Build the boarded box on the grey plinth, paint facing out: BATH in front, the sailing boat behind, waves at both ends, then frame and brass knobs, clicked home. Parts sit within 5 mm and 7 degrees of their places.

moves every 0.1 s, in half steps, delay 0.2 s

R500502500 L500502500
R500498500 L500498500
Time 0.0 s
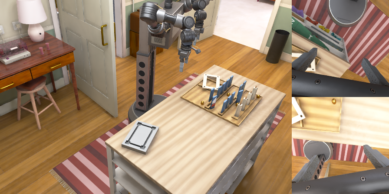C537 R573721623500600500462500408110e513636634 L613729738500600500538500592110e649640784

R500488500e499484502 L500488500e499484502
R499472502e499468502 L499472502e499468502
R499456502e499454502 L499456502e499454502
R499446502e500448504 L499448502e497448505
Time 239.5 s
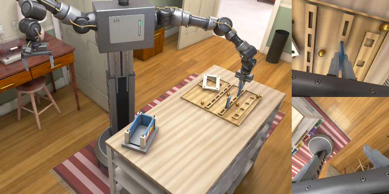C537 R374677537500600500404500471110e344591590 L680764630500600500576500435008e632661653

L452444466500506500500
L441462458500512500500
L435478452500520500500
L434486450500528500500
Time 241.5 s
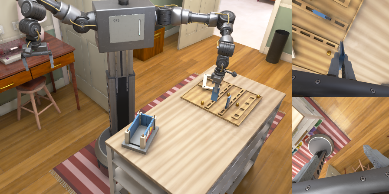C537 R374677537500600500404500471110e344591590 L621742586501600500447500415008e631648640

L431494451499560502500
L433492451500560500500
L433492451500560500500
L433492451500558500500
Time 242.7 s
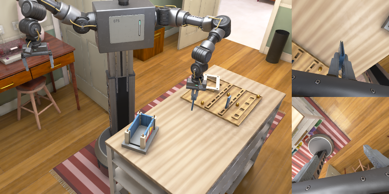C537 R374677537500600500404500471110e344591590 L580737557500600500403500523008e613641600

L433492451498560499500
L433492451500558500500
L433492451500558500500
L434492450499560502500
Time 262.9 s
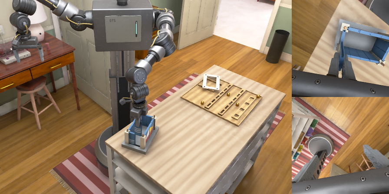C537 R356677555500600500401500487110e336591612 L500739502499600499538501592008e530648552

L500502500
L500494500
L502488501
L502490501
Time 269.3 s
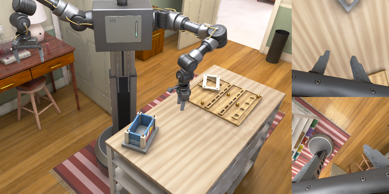C537 R356677554500600500401500487110e336591612 L564743549500600499478501598051e606646582

L595506570502468501500e563498600
L595506570500470500500e553498602
L593506569501470498500
L592506570500468500500
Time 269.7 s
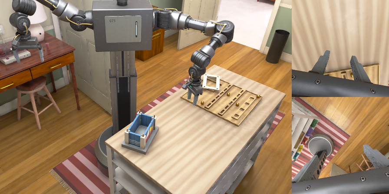C537 R356677554500600500401500487110e335591611 L583744563500600500457500590051e620647601

L593504569500468500500
L595506570500468500500
L595506570501468498500
L593506569501468498500
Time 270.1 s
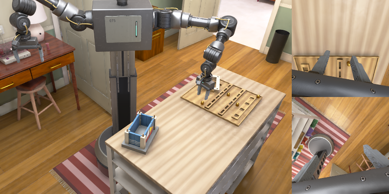C537 R356677554500600500401500487110e335591611 L602745577500600500438500579051e629648623

L593506569500470500500
L592506570500472500500
L592506570501476498500
L589506567501482498500
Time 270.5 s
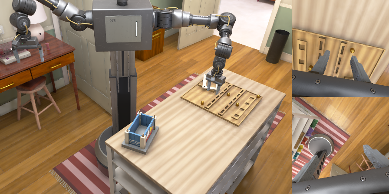C537 R356677555500600500401500487110e335591611 L620746590500600500423500563051e632651644

L577504556500490500500
L557504541
L534504522
L513502509
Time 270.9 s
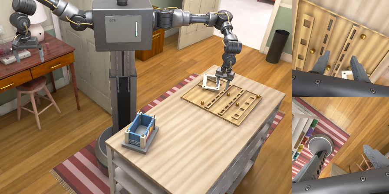C537 R356677555500600500401500487110e335591611 L638746604500600500415500553051e632652658

hold
L500502500501498498500
hold
L500502500500500500500
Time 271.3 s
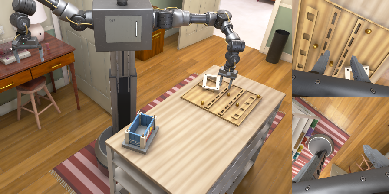C537 R356677555500600500401500487110e335591611 L642746607500600500415500552051e631653661

hold
hold
B500500501
B500500510
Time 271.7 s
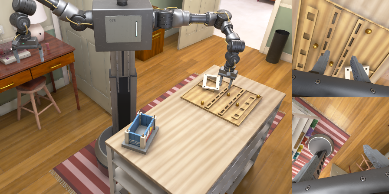C537 R356677555500600500401500487110e335591611 L642746607500600500415500552051e631653661

B500500526
R503502499 L501504503 B500500544
B500500557
R505500498 L504504505 B500500562
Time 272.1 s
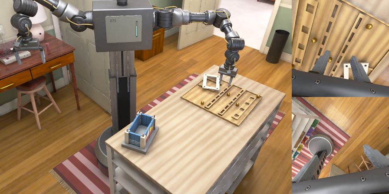C537 R361677549500600500402500482110e337591607 L644746616500600500412500548051e631653666

B500500561
L499502502 B500500553
B500500541
L496500498 B500500524
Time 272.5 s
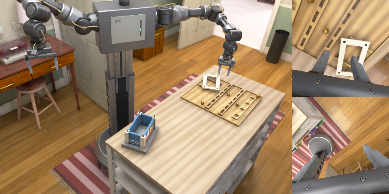C537 R384677530500600500406500465110e348591583 L650747649500600500405500531051e626653695

R496504500 L498500495
R495502502
hold
R499502502 L500502500
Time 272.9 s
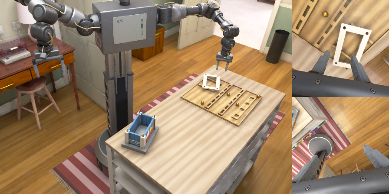C537 R391677525500600500409500459110e355591573 L649746659500600500403500525051e623653708

hold
hold
hold
hold
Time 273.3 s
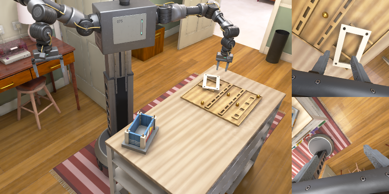C537 R390677526500600500409500459110e354591574 L649746659500600500403500525051e623653707

L499516502
L498532504
L500542504
L501546503
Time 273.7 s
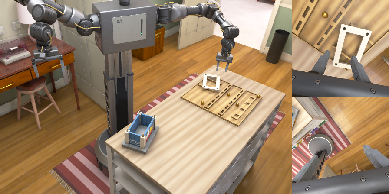C537 R390677526500600500409500459110e354591574 L649748659500600500403500525051e623653707

L501560503
L500570500
L500562500
L498546499
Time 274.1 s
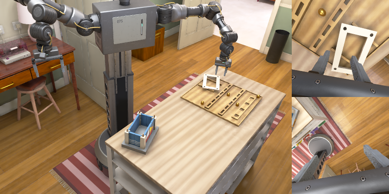C537 R391677526500600500409500459110e354591574 L649757660500600500403500525051e625653703

L500526500
hold
hold
hold
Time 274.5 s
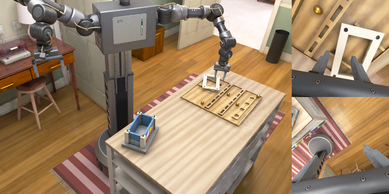C537 R391677526500600500409500459110e354591574 L649766660500600500403500525051e627654698

hold
L500520500
L500540500500498500500
L499556502
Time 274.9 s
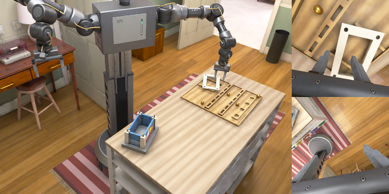C537 R390677526500600500409500459110e354591574 L649766660500600500403500525051e627654698

L501562503
L500558500e505524469
L500546500e503524477
L500526500e501514489
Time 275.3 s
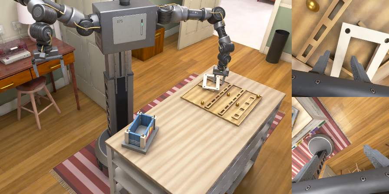C537 R391677526500600500409500459110e354591574 L649777660500600500403500524051e628657691

L500510500e499508502
Le499502506
L499502502500500500460
L500502500500500500460
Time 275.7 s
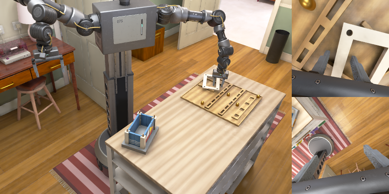C537 R391677526500600500409500459110e354591574 L649782660500600500403500524051e629661688

L500502500500500500460
L500502500500500500467
hold
hold
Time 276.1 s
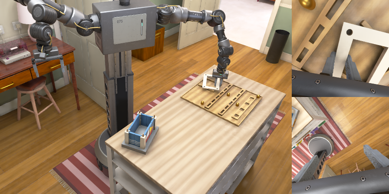C537 R391677526500600500409500459110e354591574 L649782660500600500403500524025e629661688

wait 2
L499482497
L497458494
L487432482
L474420468
L463426454
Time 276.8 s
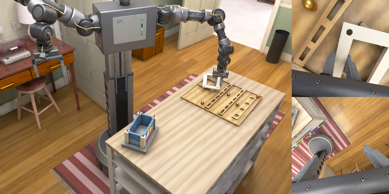C537 R391677526500600500409500459110e354591574 L649778659500600500403500524024e628659691

L460444447
L458460442
L458466438
L455472438500498500500
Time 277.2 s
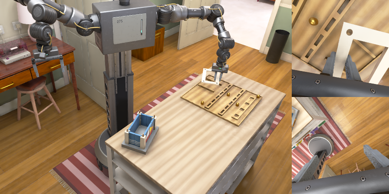C537 R390677526500600500409500459110e354591574 L643763651500600500403500524024e627655696

L452474437
L452478437500496500500
L452478437e513496446
L452480437
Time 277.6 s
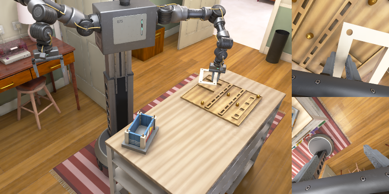C537 R391677526500600500409500459110e354591574 L634757639501600500403501523024e629655690

L452480437499498502500
L452482437
L452480437502498501500
L452480437502498501500
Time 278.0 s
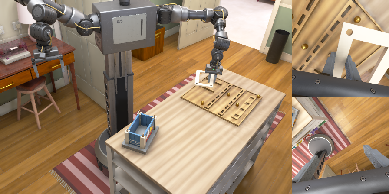C537 R391677526500600500409500459110e354591574 L624752626501600500402501521024e631654679

L452478437500496500500
L453478435
L452480437500498500500e496490426
L452480437e493484422
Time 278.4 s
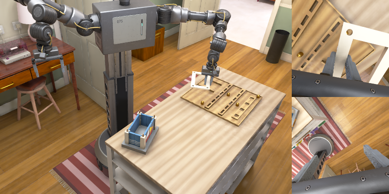C537 R391677526500600500409500459110e354591574 L615748614500600500402500519024e632654665

L452480437499498502500e490478420
L454480437e487474421
L453478435500498500500e483470419
Re501500503 L452480437502496501500e477468418
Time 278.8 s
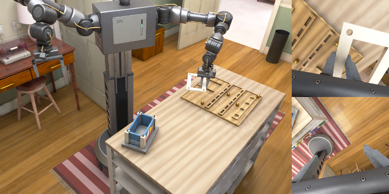C537 R391677526500600500409500459110e354591574 L605744601500600500402500518024e631652650

L452480437e474468421
L454478437500498500500
L454478437500498500500
L454480437
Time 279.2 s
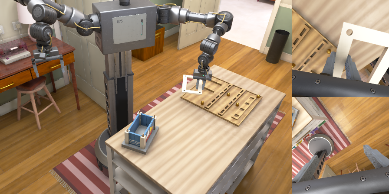C537 R391677526500600500409500459110e354591574 L596739588500600500401500516024e626646634

L452480437500498500500e460474430
L452480437e458460433
L454478437498498499500e455468436
L454478437500496500500e456480441
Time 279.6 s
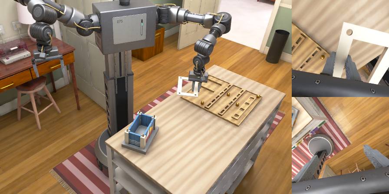C537 R391677526500600500409500459110e354591574 L586735575500600501401500515024e619642619

L452480437e454486442
L454480437499498502500e452486446
L454480437497498501500e450482449
L452478437e440472446
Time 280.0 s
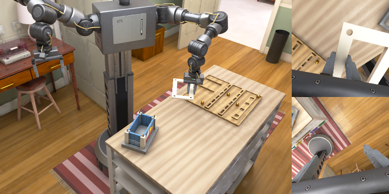C537 R390677526500600500409500459110e354591574 L577730562500600501401500513024e610638607

L452478437500498500500e434470445
L452478437500498500500e436474451
L454480437
L454480437
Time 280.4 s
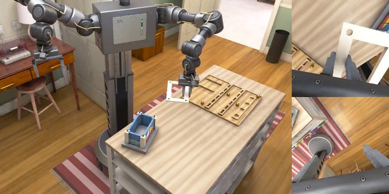C537 R391677526500600500409500459110e354591574 L567726549500600500401500511024e598633596

L454480440500498500500
L462484448
L469488459
L484494478
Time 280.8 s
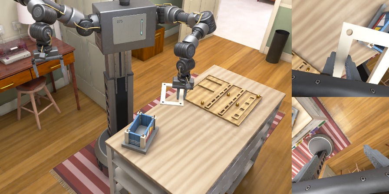C537 R390677526500600500409500459110e354591574 L558721537500600500401500510024e586631587

L495498493
hold
hold
hold
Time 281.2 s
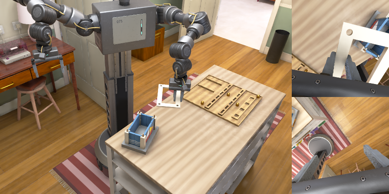C537 R390677525500600500409500459110e354591574 L553719531500600500400500510024e579631584

hold
R498510499e500506500 L499510502e500504500
R500524500e500520500 L499524502e500518500
R502540501e500536500 L500540500e500536500
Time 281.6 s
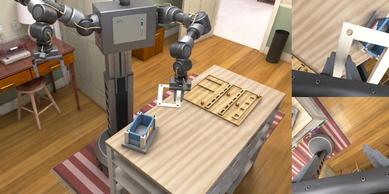C537 R391677526500600500409500459110e354591574 L554719531500600500400500510024e579631584

R502552501e498546499 L500552500e500546500
R500556500e498548499 L500556500e500548500
R500554500e498548499 L500554500e500548500
R499548502e502544501 L500546500e502544501
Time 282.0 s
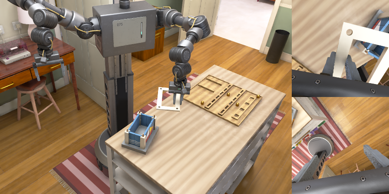C537 R391684526500600500409500459110e354598574 L554726531500600500400500510024e579637583

R499546502e501542503 L502544501e502542501
R499544502e501542503 L502544501e502540501
R502546501e500544500 L501546503e500542500
R502544501e502542501 L500544500e500542500
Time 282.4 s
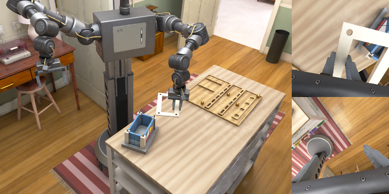C537 R390694526500600500409500459110e354607574 L554736531500600500400500510024e579647583

R500540500e503538504 L500540500e499538502
R500528500e505530507 L500528500e499528502
hold
hold
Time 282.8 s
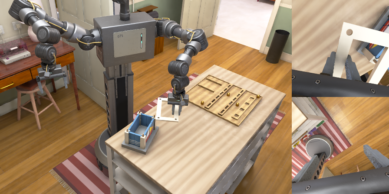C537 R391703526500600500409500459110e354616574 L554745531500600500400500510024e579655583

hold
hold
hold
hold
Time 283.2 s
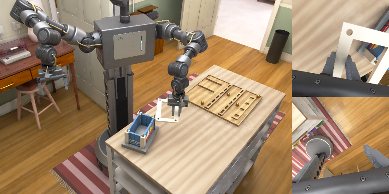C537 R391704526500600500409500459110e354618574 L554746532500600500400500510024e579657584

B500500494
B500500479
R497502501 L497502501 B500500461
L494500499 B500500446
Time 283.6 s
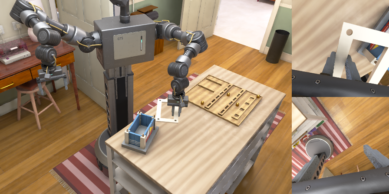C537 R390704526500600500409500459110e354618575 L554746531500600500400500510024e579657583

R492504503 B500500439
R494504503 B500500438
L499502502 B500500444
L504502502 B500500455
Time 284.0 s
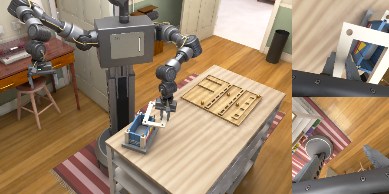C537 R371704539500600500404500473110e343618593 L533746520500600500403500525024e566657568

B500500471
R505500498
R505502496 L506502501
hold
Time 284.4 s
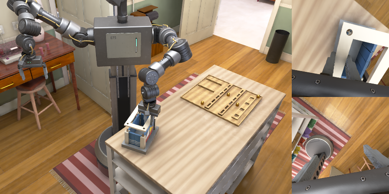C537 R356704554500600500401500486110e335618612 L514746513500600500407500537024e553657555

hold
hold
R499502502 L497502501
hold
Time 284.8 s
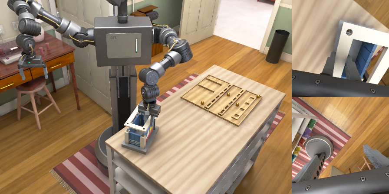C537 R356704554500600500401500487110e336618611 L514746513500600500408500538024e554657555

hold
hold
hold
hold
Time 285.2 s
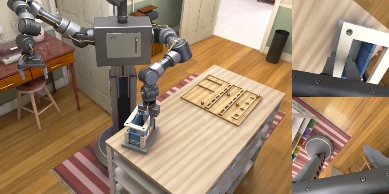C537 R356704554500600500401500487110e336618611 L514746513500600500408500538024e554657555

L499512502
L497522501
L497528501
L499524502
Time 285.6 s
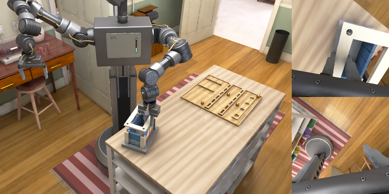C537 R356704554500600500401500487110e336618611 L514747513500600500408500538024e554658555

L500516500
hold
hold
hold
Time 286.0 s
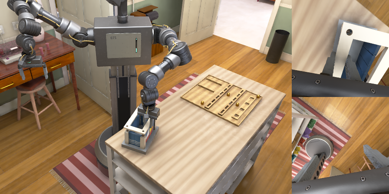C537 R356704554500600500401500487110e336618611 L514751513500600500408500538024e553661555

L501506503
L503512504
L503516504
L502516501
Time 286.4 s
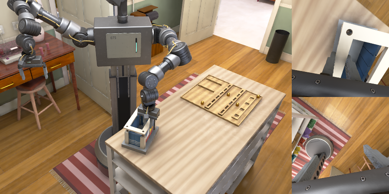C537 R356704554500600500401500487110e336618611 L514752513500600500408500538024e553661555

L500514500
L498514499
hold
hold
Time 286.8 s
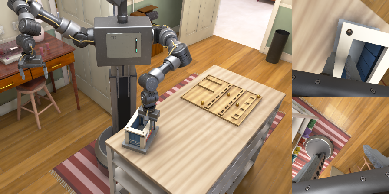C537 R356704554500600500401500487110e336618611 L514755513500600500408500538024e553663554

hold
L500502500
L500504500500498500500
L500506500
L500508500
L500510500
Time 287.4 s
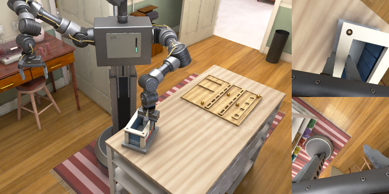C537 R356704554500600500401500487110e336618611 L514756513500600500407500537024e553664554

L500512500
L500512500
L500512500
hold
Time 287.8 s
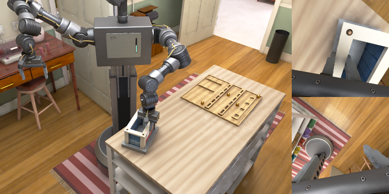C537 R356704554500600500401500487110e336618611 L514758513500600500407500537024e553665554

hold
L502504501500500500527
hold
hold
L500502500
